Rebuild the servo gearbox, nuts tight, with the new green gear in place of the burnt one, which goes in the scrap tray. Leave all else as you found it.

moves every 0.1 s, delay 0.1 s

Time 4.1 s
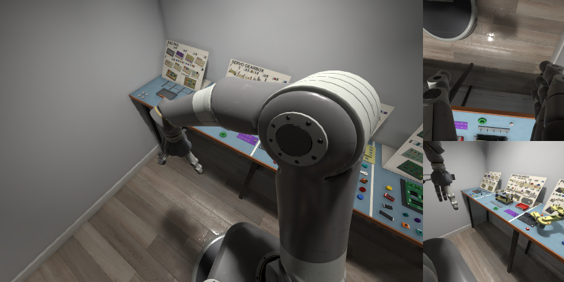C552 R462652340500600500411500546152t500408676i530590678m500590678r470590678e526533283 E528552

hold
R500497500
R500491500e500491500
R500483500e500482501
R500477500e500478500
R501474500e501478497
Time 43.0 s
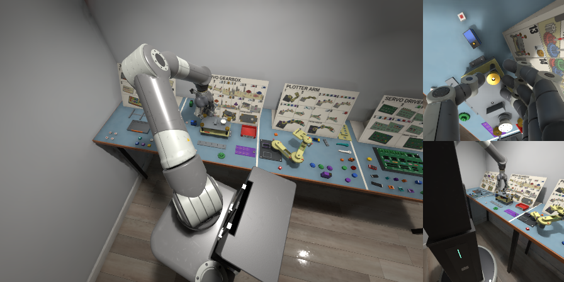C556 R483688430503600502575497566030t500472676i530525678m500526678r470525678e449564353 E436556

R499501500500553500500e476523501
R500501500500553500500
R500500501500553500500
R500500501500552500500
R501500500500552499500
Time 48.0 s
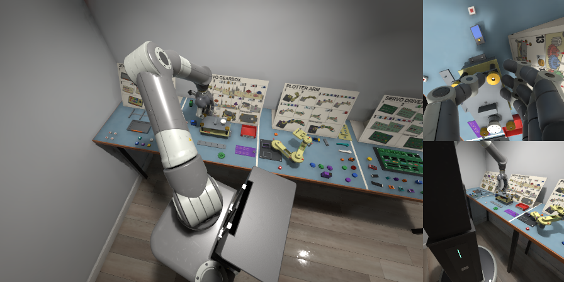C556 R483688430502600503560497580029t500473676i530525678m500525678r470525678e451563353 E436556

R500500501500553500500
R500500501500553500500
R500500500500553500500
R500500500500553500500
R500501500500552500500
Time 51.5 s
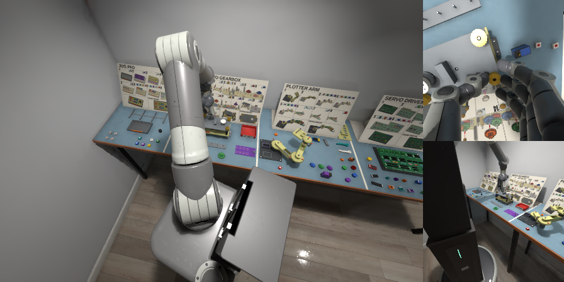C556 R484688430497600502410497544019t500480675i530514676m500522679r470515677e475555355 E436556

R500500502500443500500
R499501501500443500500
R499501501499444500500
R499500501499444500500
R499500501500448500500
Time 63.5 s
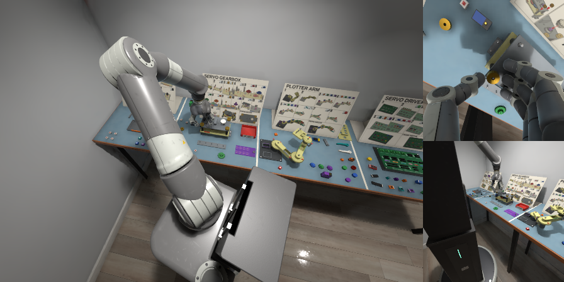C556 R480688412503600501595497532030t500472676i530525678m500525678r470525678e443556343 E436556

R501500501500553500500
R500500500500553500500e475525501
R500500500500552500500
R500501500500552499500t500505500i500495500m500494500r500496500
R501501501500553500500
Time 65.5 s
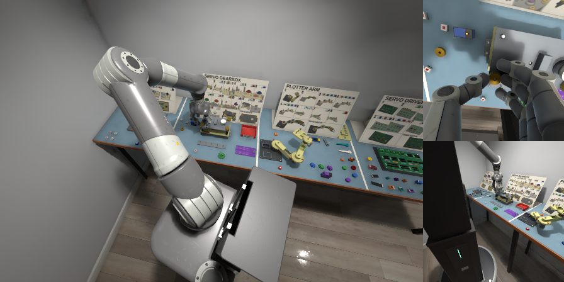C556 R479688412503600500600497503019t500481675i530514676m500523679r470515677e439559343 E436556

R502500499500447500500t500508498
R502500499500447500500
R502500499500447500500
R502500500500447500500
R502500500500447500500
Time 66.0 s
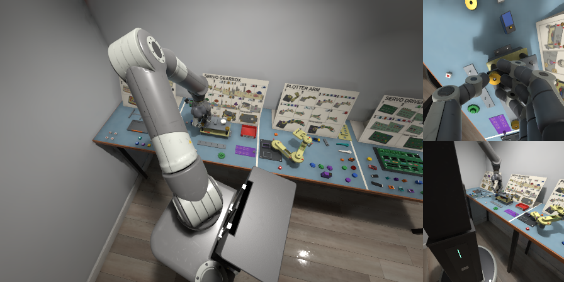C556 R479688411502600503549497587019t500480676i530514676m500523679r470515677e454550343 E436556

R502500501500446500500
R502500501500447500500
R502500501500447500500
R502500502500452501500t500506498m500493498
R501500502500472501500t500501500m500498500
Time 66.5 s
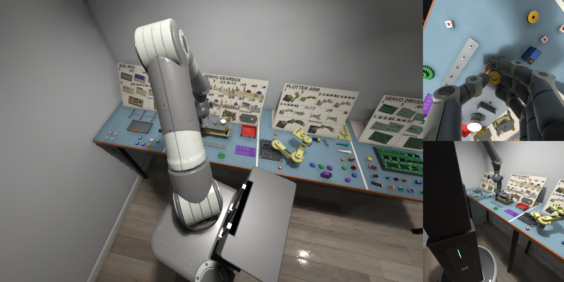C556 R480688411499600503450497587019t500481676i530514676m500523679r470515677e469545344 E436556

Rt500499500i500501500m500501500r500501500
Rt500498500i500503500m500502500r500503500
Rt500497499i500504500m500504499r500504500
Rt500495499i500506500m500505499r500506500
Rt500494500i500507501m500502500r500507501
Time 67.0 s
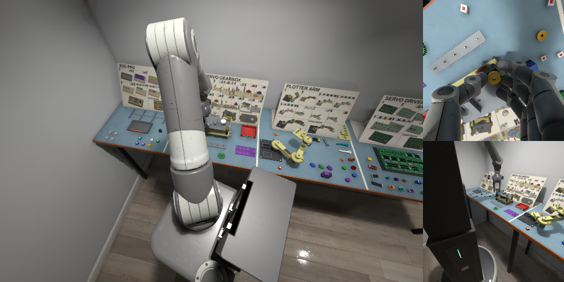C556 R480688412497600503430496572024t500478676i530516676m500525679r470517677e473545345 E436556

Ri500507501m500499500
R500500499500505500500t500498500i500505501r500504501
R500500500500525500500i500503501e484502499
R499500500500545500500
R498500500499552500500
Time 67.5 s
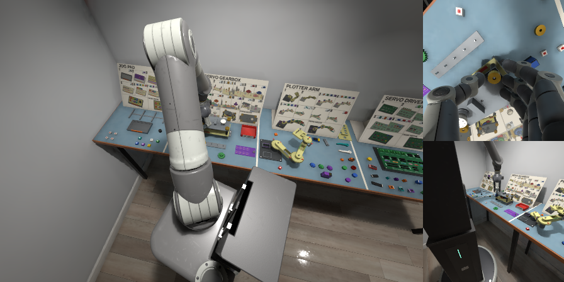C556 R480688412498600503444496583030t500473676i530524678m500526678r470524678e470545344 E436556

R499500500500553500500r500501500
R500500500500553499500
R499500500500553499500
R499500501500553500500
R500501500500553500500
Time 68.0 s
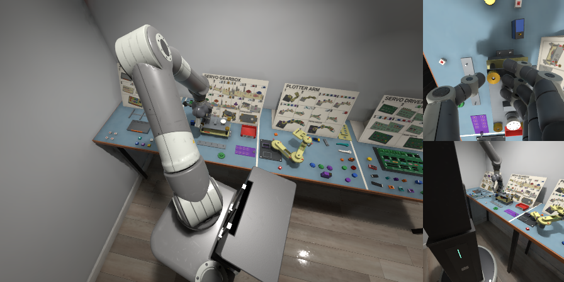C556 R480688412502600503541496591030t500473676i530525678m500526678r470525678e455549343 E436556

R500501500500553500500
R499500500500553500500
R500500500500553500500
R500500501500552500500
R500500501500552500500
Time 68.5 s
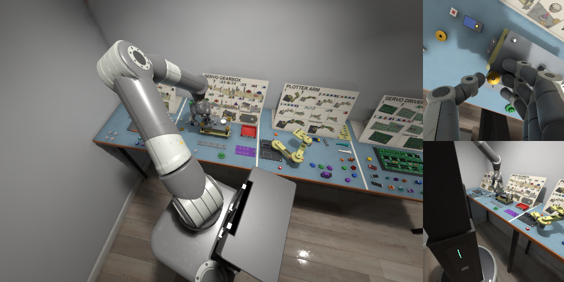C556 R480688412503600500599497511030t500473676i530525678m500526678r470525678e440558343 E436556

R500500500500553499500
R500500500499553499500e476527501
R500500500500553500500t500504500i500495500m500494499r500496500
R501501501500553500500
R501501501500547500500t500504500i500495500m500494500r500496500
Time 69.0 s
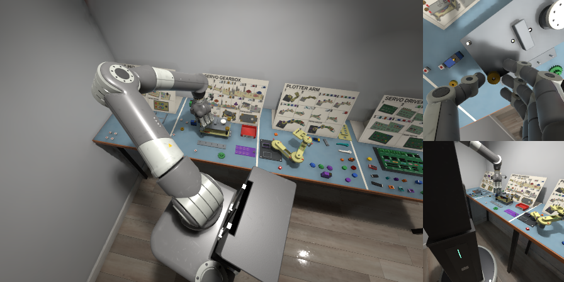C556 R480688412502600497561496421028t500473676i530524678m500525678r470525678e427571343 E436556

R500500501500528500500t500504500i500495500m500501500r500496500
Rt500504500m500501500r500496500
Rt500504500m500500499r500496500
Rt500501500i500500499m500496499r500501500
R500500500500495500500t500504498i500499499m500494499r500500499
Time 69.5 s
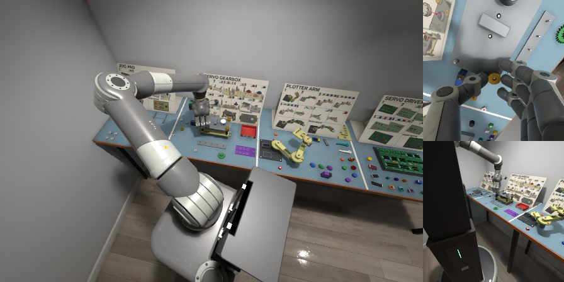C556 R480688412501600496520496402022t500479676i530517678m500524678r470518678e424577344 E436556

R500500499500475500500t500507497i500497499m500492498r500498499
R500500499500455500500i500497499
R500500499500448500500t500507497i500497499m500492498r500497499
R500500499500447500500
R500500499500447500500
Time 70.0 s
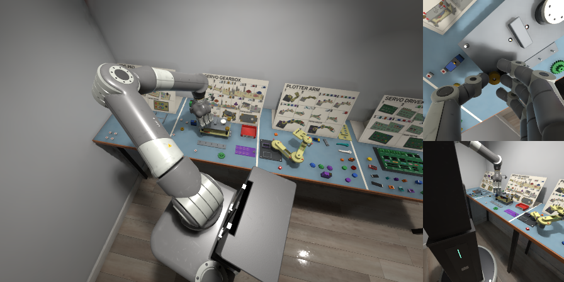C556 R480688412502600497570496428019t500480675i530514677m500522678r470516677e429570344 E436556

R500500499500447500500t500507498i500499500
R500500498500447500500
R501500498500446500500
R501500499500447500500
R501500499500447500500
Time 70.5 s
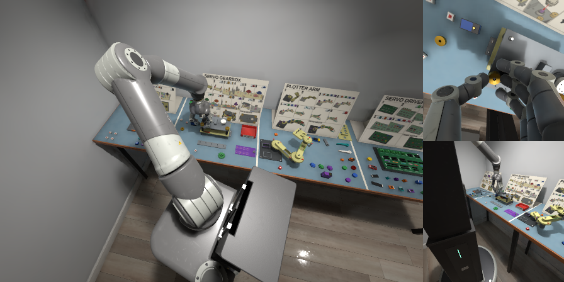C556 R479688412504600501597496523019t500480675i530513676m500522678r470516676e441557343 E436556

R501500499500447500500
R502500499500447501500
R502500500500447501500e527489502
R502500500500447500500
R502501500500447500500
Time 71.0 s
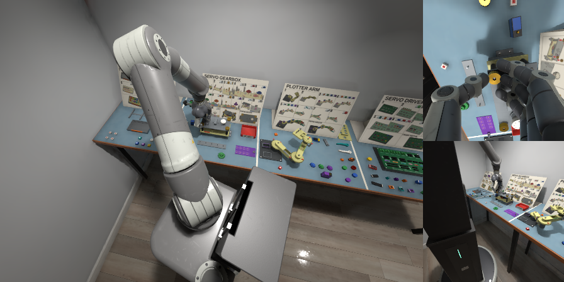C556 R480688411501600504530496595019t500480675i530513676m500522678r470516676e457548343 E436556

R502500501500447500500
R502500501500447500500
R501500501500452500500t500505498m500494498
R501500501500472500500t500501500m500498500
Rt500499500i500501500m500501500r500501500
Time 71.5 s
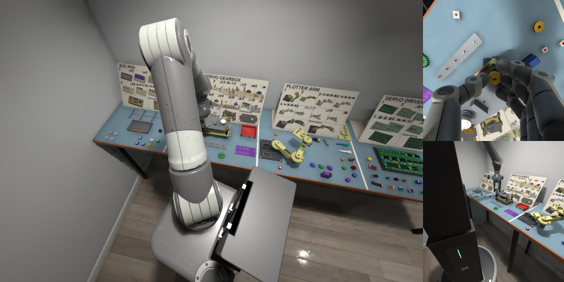C556 R480688411498600503436496577019t500480675i530513676m500523679r470516676e471545344 E436556

Rt500497500i500503500m500502500r500503500
Rt500496500i500504500m500503500r500504500
R500501500499500500500t500496500i500505500m500504500r500505500
Ri500505500m500502500
R499500500500500500500t500497500i500507501m500500499r500504501
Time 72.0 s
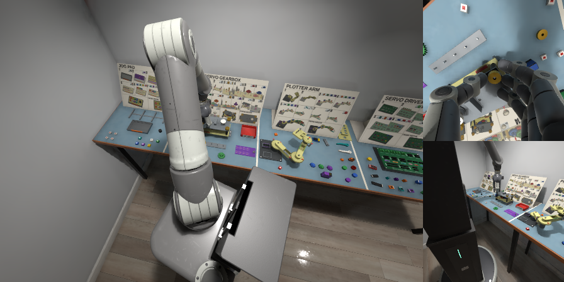C556 R480688412498600502431497572026t500476675i530517676m500526679r470519676e472545345 E436556

Ri500506501r500504501
Rt500498500i500505501
R500500500500505500500i500503501m500499500r500502501
R499500500500525500500r500502501
R499500500500545500500
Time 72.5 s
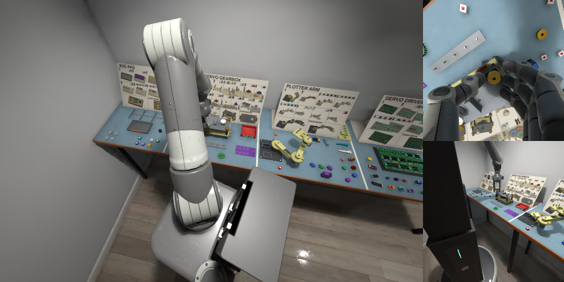C556 R480688412498600503433497574029t500473675i530524677m500526678r470524677e472545345 E436556

R498500500500552500500
R499500500500553500500
R500500500500554500500
R500500500500553500500
R499500500500553499500
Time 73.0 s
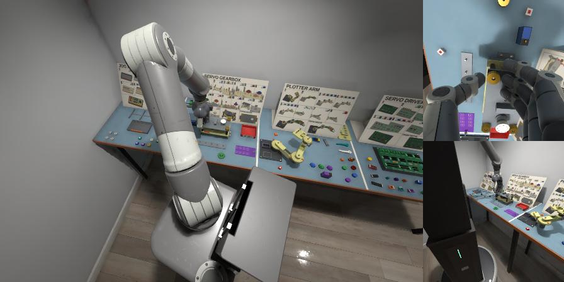C556 R480688412500600503522497597029t500473675i530525678m500525678r470525678e458548344 E436556

R499500500500553499500
R500500500500553500500
R500501500500553500500e471519500
R500501501500553500500
R499500501500553500500
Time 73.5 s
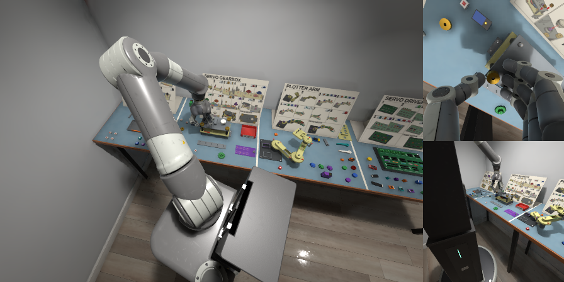C556 R480688412503600501595497531029t500473675i530525678m500525678r470525678e442556343 E436556

R500500501500553500500
R501500500500552500500
R501500500500552499500
R500500500500553499500t500504500i500496500m500495500r500495500
R500501501500553500500
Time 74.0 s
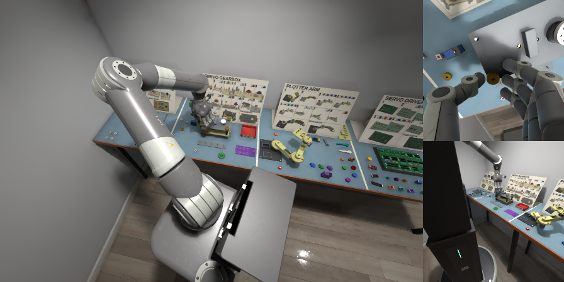C556 R480688412503600498576497435029t500473675i530525678m500525678r470525678e430568343 E436556

R500501502500548501500i500495500m500495500r500495500
R500500501500528500500t500504500i500495500m500499500r500495500
R500500500500508500500t500504500i500495500r500496500
Rm500499499
Rt500501500i500500499m500497499r500500499
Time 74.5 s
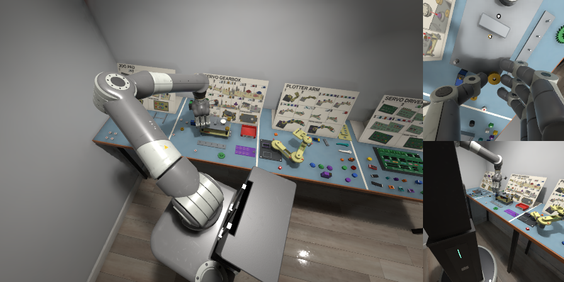C556 R480688412501600497520497402022t500478675i530518678m500523679r470518678e424577344 E436556

R500500500500495500500t500504498i500499499m500495498r500499499
R499500500500475500500t500507497i500498499m500493498r500497499
R499500499500455500500t500507497m500492498
R500500499500447500500i500497499r500497499
R500500499500447500500t500507498m500492498e515478498
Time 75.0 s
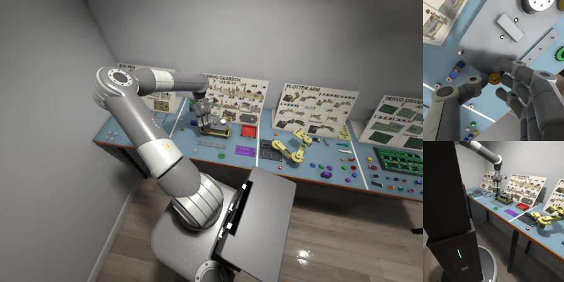C556 R480688412502600497554497416020t500480675i530516677m500523678r470515677e427572344 E436556

R500500498500447500500
R500500498500447500500r500499500
R500500499500447500500
R501500499500447500500m500492498
R501500498500447500500
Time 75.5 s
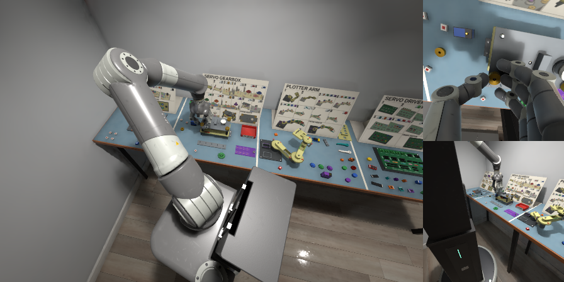C556 R479688412503600500600497503019t500480675i530514676m500523678r470514676e438560343 E436556

R502500499500447500500
R502500499500447500500
R502500499500447500500
R502500500500447500500
R502500500500447500500m500491498
